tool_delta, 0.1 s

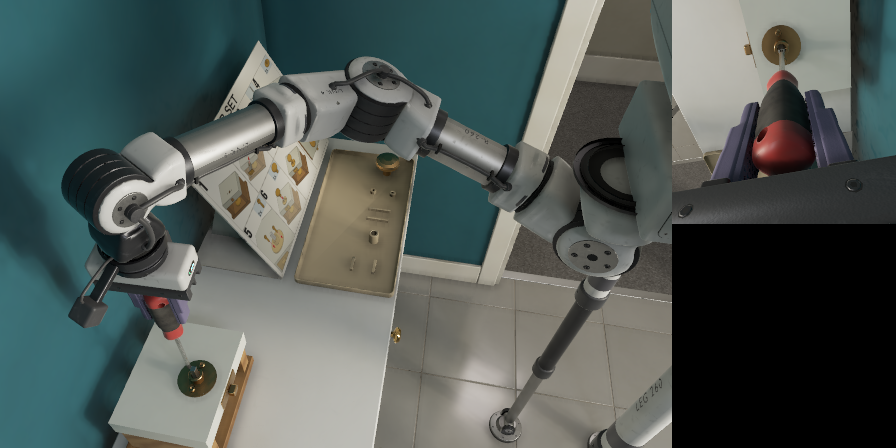R -223 604 371, -1 100 3, -99 -2 14, 33. Base. Camera 926, -1 76 65, 100 1 0

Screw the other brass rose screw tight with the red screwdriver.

R517501517500500493491 B500500500
